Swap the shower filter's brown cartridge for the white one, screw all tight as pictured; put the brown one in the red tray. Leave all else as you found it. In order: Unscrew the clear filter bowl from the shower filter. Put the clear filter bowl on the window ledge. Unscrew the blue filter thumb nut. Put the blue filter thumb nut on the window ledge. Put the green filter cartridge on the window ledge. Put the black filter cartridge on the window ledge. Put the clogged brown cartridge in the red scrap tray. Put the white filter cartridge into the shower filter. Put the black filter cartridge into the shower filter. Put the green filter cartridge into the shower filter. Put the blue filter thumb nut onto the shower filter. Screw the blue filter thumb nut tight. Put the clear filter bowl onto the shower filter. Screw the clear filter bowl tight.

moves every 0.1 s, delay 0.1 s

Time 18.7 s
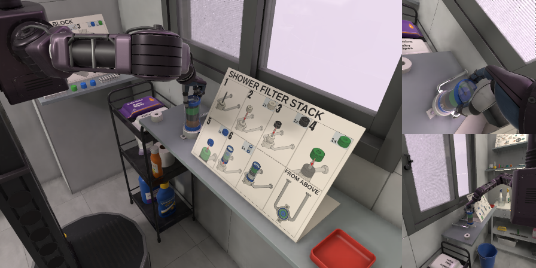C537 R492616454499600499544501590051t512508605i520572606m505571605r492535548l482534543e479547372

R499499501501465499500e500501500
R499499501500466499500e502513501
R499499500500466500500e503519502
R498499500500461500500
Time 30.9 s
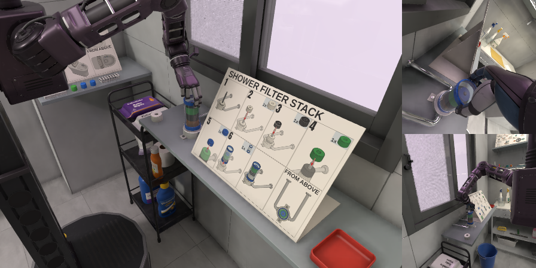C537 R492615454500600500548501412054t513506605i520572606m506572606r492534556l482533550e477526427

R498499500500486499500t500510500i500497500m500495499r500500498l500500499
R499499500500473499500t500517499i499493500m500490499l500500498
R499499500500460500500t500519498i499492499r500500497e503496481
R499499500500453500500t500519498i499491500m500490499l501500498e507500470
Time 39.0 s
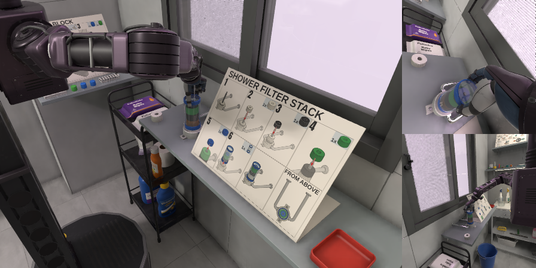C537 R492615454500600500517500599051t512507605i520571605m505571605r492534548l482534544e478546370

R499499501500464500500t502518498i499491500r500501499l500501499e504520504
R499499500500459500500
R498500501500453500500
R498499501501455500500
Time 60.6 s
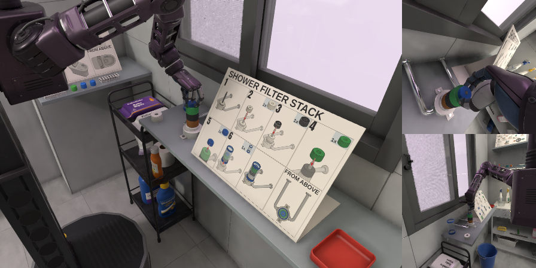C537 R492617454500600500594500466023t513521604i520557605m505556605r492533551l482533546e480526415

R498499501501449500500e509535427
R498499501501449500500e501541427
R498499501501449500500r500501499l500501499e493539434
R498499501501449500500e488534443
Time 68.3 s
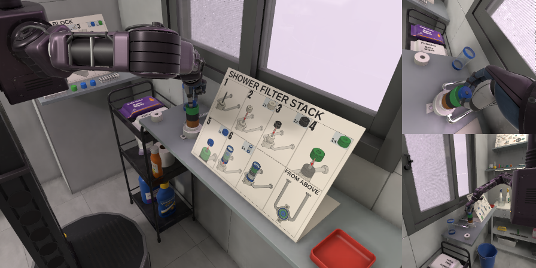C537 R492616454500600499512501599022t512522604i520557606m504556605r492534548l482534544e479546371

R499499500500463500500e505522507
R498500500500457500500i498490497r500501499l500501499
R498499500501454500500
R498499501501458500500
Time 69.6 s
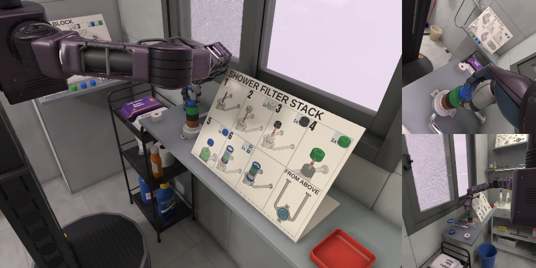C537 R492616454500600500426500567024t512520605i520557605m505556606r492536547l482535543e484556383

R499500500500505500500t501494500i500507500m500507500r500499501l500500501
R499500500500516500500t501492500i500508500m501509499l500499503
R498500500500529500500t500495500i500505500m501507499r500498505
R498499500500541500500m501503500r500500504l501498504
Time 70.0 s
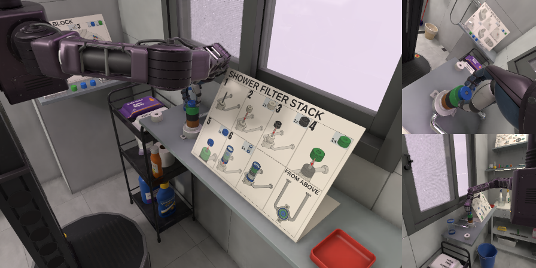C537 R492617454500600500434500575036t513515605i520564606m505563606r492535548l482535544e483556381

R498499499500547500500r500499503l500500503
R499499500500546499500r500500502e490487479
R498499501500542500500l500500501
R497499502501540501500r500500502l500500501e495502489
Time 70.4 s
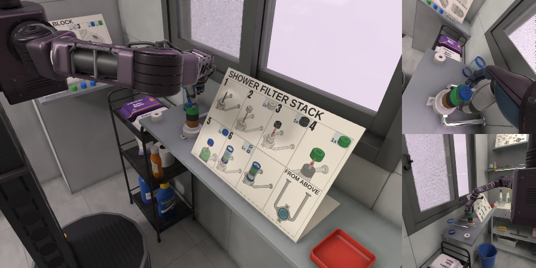C537 R492617454501600499490501599041t513513605i520566605m505566606r492534552l482534548e479553371

R498500501501540500500r500499502l501499502
R500500500500542500500r500500502
R500499501500547500500r500500502
R500499502500551499500
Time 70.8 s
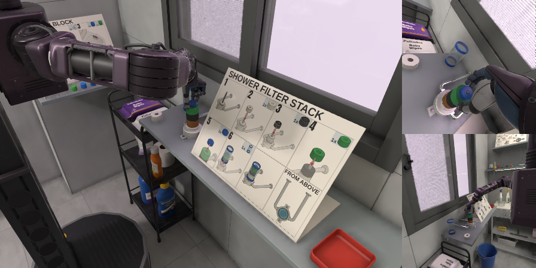C537 R491617454499600499546501589041t513513605i520566605m505566606r492534554l482533549e478555369

R500499502500552499500e513503531
R499500502500550500500
R499500502500546500500e513470552
R499501501499543500500e507436567
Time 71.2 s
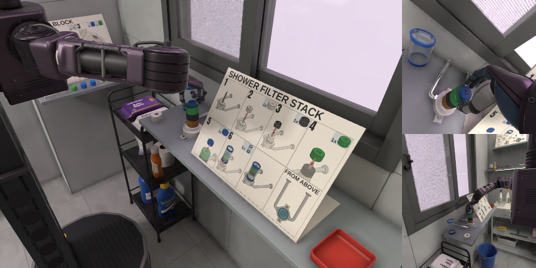C537 R492616454499600501594500535041t513513605i520566605m506566606r492534555l482533550e483556380

R502498499498544499500e498433570
R501497498498548499500e491452565
R501498498498551500500e488470558
R500499499498552500500e487480550
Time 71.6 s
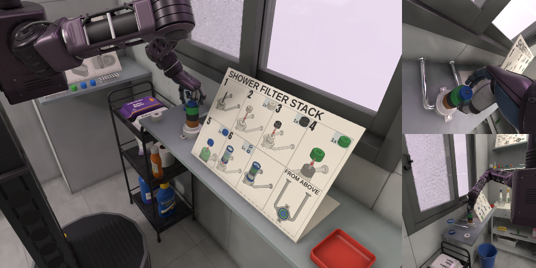C537 R491617454500600501596501473041t513513605i520566605m506566606r492534555l482533550e483534407

R499499500499549500500e488488540
R499498501499542500500e491494529
R499498501500529500500e494497518
R499499501500514500500
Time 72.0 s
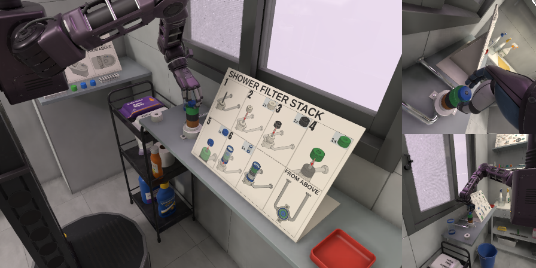C537 R492616454500600500557500418041t513513605i520566605m506566606r492534555l482533550e479528424

hold
hold
Rt500505500i500495500m500494500
R498499500500499500500e497496504
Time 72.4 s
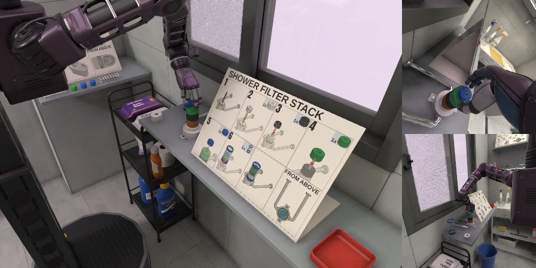C537 R492616454500600500546500411041t513513605i520566605m505566606r492534555l482533550e478528426

Rt500505500i500495500m500494500e496495505
R498499500500499500500t500505500i500494500m500494500
Rt500505500i500494500m500494500
R499500500500499500500t500505500i500494500m500496500
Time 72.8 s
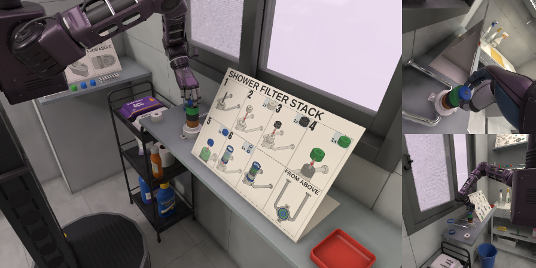C537 R492616454500600500547500412027t513519605i520559606m506559606r492534555l482533550e477527427

Rt500501500i500498500m500498499
R499500501499499500500t500508498i499496499m500495498r500500499
Rt501515496i499493498m499492497r500500497l500500498
R499500501500497500500t501519494i499491497m499490496
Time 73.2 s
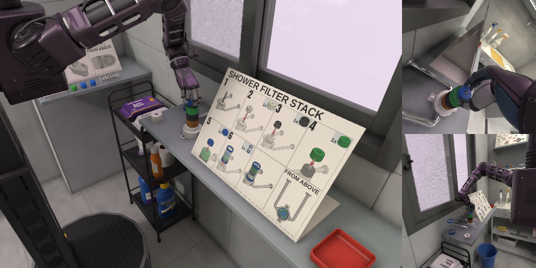C537 R492616454500600500548500412024t513520605i520557606m506557606r492534555l482533550e477527427

R498499500501486500500i499491497
R499499500500473500500t501518495i498490497m500489496r500500498l501500498
R499499500500461500500r500500498e503495482
R499499500500453500500r499500498l501500498e507499471
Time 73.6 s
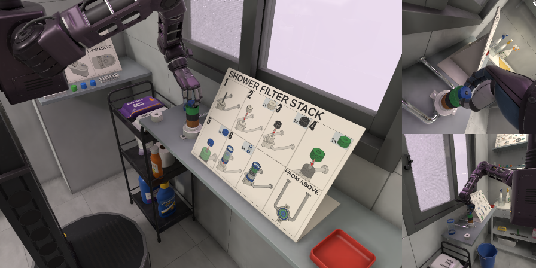C537 R492616454500600500570500429023t513521604i520556605m505556605r492534552l483533547e477525425

R498499500500449500500e509504462
R498499501500449500500m500490497r500500498l500500498e511512451
R498500501501449500500e512525437
R497500501501449500500e510536426
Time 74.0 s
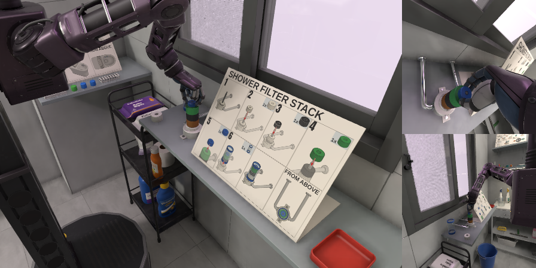C537 R492616454499600499600501494023t512521604i520556605m505556606r492534550l483533545e481527410

R497499500501449500500m500490496r500501498l500501499e501540428
R498500500501449500500e493539433
R498500500500448500500e489534444
R498500500500450500500e489524460
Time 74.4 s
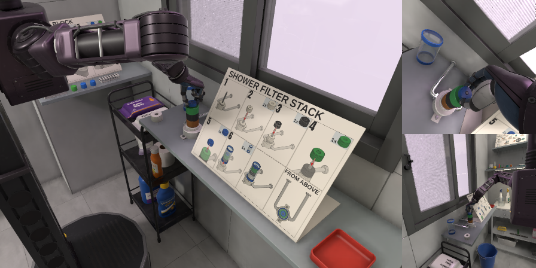C537 R492616454500600499578501563022t512522604i520557605m504557606r492535548l482534544e482542381

R498500500501456500500r499501499l500501499
R498500500501463501500
R498500500501467501500e498496498
R499499500500467500500e500506499
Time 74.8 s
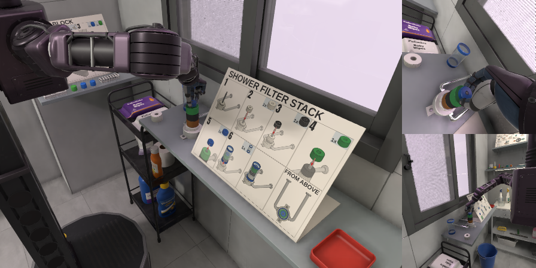C537 R492616454500600499528501596022t512522604i520557605m504557606r491535547l482535543e479546371

R499499500500466500500e502516501
R499500500500465500500e504523504
R499499500500459500500
R498499500500454500500
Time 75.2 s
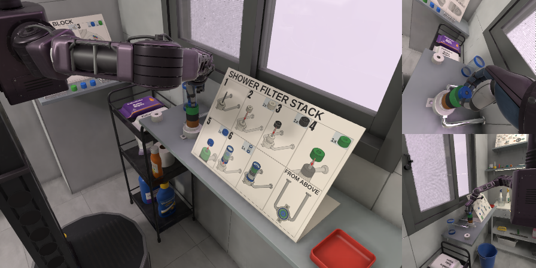C537 R492616454500600499478501598022t512522604i520557605m504557606r491535547l482535543e480551372

R498499501501455500500
R498499501501463500500
R498499500500478500500
R498499500500491500500
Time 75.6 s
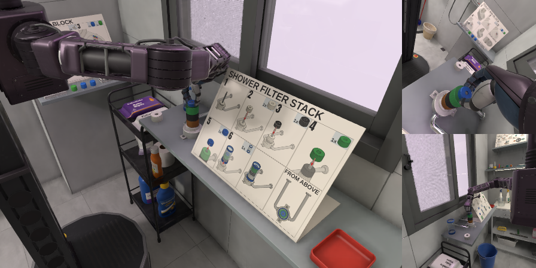C537 R492616454500600501428499570022t512521605i520556605m504556606r491535547l482535543e483556381

hold
hold
Rt501515496i499492498m500492497r500501500
R498499500499501499500t500506499i500497499m500497499
Rt500499500i500501500m500501500r500499500
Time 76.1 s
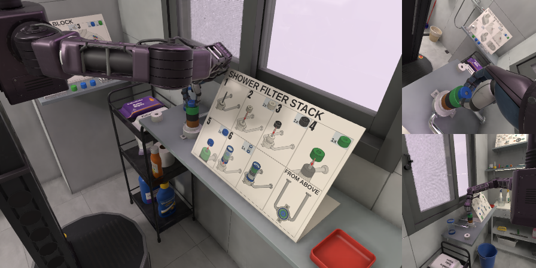C537 R492616454499600501426499567023t512521605i519556605m504556606r491536547l482535543e484556383

R498499500500503500500t500497500i500503500m500503500r500499500
R499499500500514500500t500496500i500505500m500505500
R499500500500527500500t501492500i500509500m500510500r500499502l500499503
R499500500500539500500t501494500i500507500m501507500r500499505
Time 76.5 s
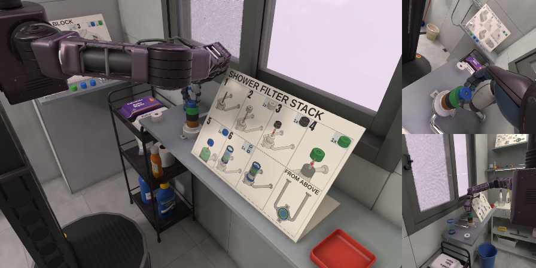C537 R492616454500600500432500573029t512518605i520559605m504559606r491535547l482535543e483556381

R498499500500546499500t500496500i500504500l501498503e488490472
R498499500500546499500l501499504
R498499500501542500500t500501500r500500502
R498499501501540501500t500501500r500500502l500500503
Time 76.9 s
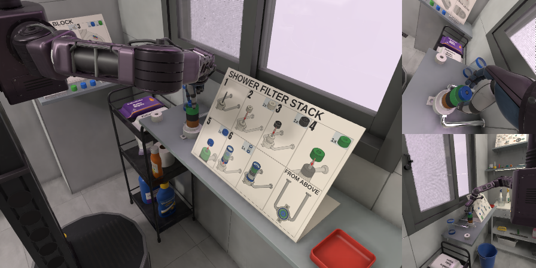C537 R492616454501600499487501599041t512512605i520566605m505566606r492534552l482533547e479553371

R498499501500541500500e497508492
R499499501500542500500r500500502
R501500501500545499500
R500499502501549499500
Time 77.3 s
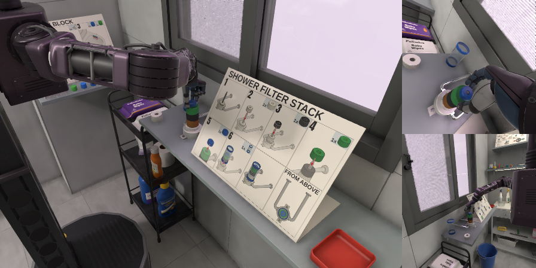C537 R491616454499600499544501590040t512513605i520566605m505566606r492534554l482533550e478555368

R500499502501552499500e513502530
R499500502500551500500
R498501502499548501500
R499501501499545500500e508439568
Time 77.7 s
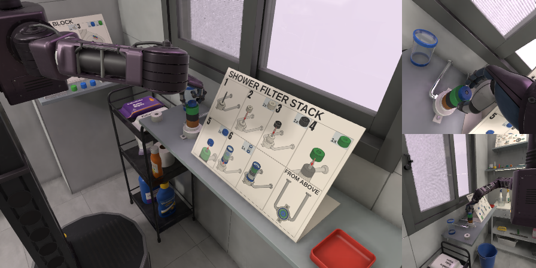C537 R491616454499600501592500539040t512513605i520566605m505566606r492534555l482533550e483556380

R502498499498545499500e499433570
R502497498498548499500e491450566
R501498499498551500500e488467559
R500498499499552500500e487480550
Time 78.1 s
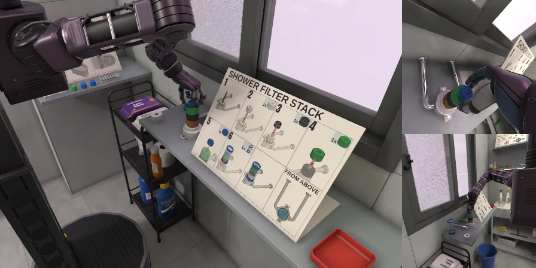C537 R491617454499600501596501474040t512513605i520566605m505566606r492534555l482533550e483534407

R499498500499550500500e488488541
R499498501499542500500e490493530
R499499501499530500500e493497520
R499499500499515500500
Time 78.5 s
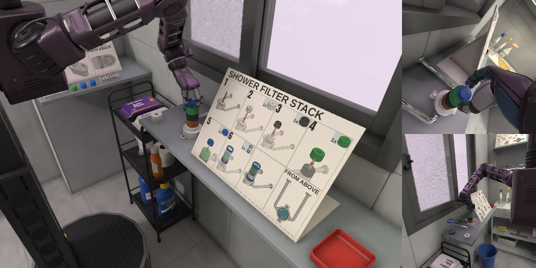C537 R492616454500600501558501418040t512513605i520566605m505566606r492534555l482533550e479528423

hold
hold
hold
Rt500505500i500495500m500494500
Re497496503
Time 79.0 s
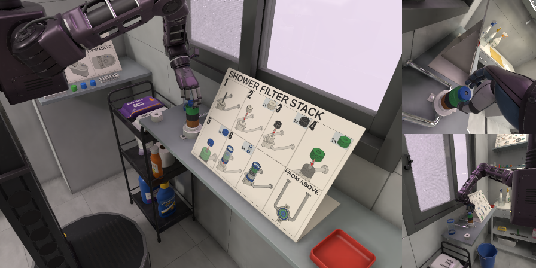C537 R492616454500600500547500412040t512513605i520566605m505566606r492534555l482533550e478528426

R499500500500499500500t500505500i500495500m500494500
Rt500505500i500495500m500494500e497495503
R498499501t500505500i500495500m500494500
R498499501500499500500t500505500i500495500m500494500
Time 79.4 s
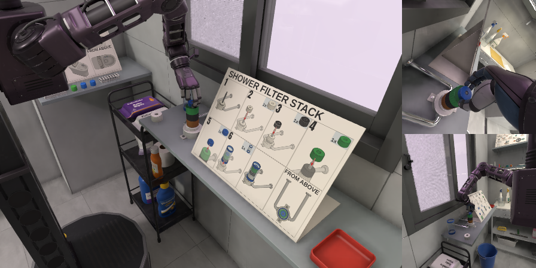C537 R492616454500600500547500412029t513518605i520560605m505559606r492534555l482533550e477527427

Rt500502500i500499500m500498499
Rt501508498i500496499m500495498
Rt501515496i499493498m500492496r500500498l500500498
R499499500500497500500t502519494i499490497m499490496l501500498
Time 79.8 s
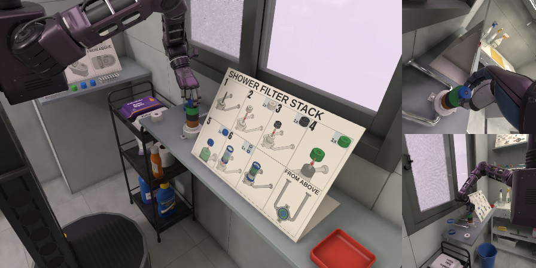C537 R492616454500600500548500412024t513521605i520558606m505557606r492534555l482533550e477526427

R499499500500486500500r500500497
R499499500500473499500t502518494i499490497m499489496l501500498e502495488
R499499500500461499500r500500498
R499499500500453500500r500500498l500500498e507499471
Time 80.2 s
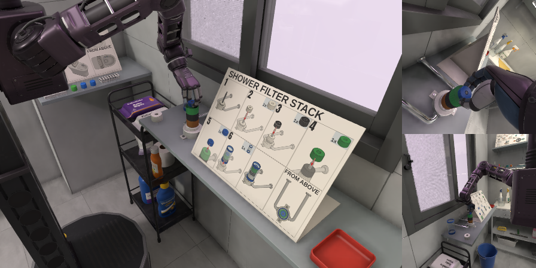C537 R492616454500600500570500429023t513521604i520557605m504556605r492534552l483533547e477525425

R499499501500449500500e510504460
R498499501501449500500t501519495r500500498l500500498e512512449
R498499501501449500500e513526435
R498499501500449500500t500519495r500501498l500501498e509536428
